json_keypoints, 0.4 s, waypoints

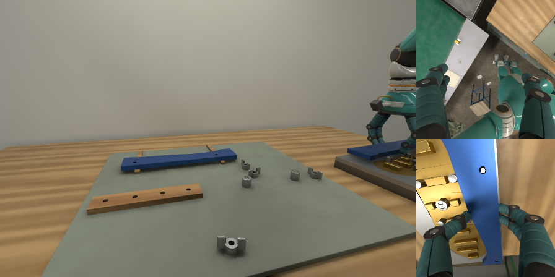R 180 -798 896, -3 -7 -100, 84 -54 1, 45, tips 0 -33 145, 12 28 146, -12 30 147. L 327 329 1317, 0 0 -100, 0 -100 0, 126, tips 0 75 145, 12 -74 147, -12 -74 147. Base. Head -46 16. Camera 173 -67 1067, 67 -69 -28, -72 -70 0
{"right": {"points": [182.6, -789.7, 1015.4, 152.2, -780.1, 895.2, 206.8, -814.9, 896.1], "thumb": [0.0, -32.7, 145.1], "index": [11.5, 27.9, 146.4], "middle": [-11.5, 30.3, 147.0]}, "left": {"points": [326.6, 329.8, 1437.3, 327.0, 256.4, 1317.4, 326.9, 402.5, 1317.1], "thumb": [0.0, 75.1, 145.5], "index": [11.5, -74.1, 146.5], "middle": [-11.5, -74.1, 146.5]}, "base": [0.0, 0.0, 0.000], "head": [-0.799, 0.280]}

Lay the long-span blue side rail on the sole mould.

{"right": {"points": [183.5, -786.7, 1008.2, 158.8, -782.8, 888.2, 200.9, -809.6, 889.0], "thumb": [0.0, -6.7, 136.1], "index": [11.5, 6.1, 139.5], "middle": [-11.5, 7.2, 140.5]}, "left": {"points": [326.4, 330.3, 1437.2, 326.9, 256.9, 1317.4, 326.8, 403.0, 1316.9]}, "base": [0.0, 0.1, 0.000]}
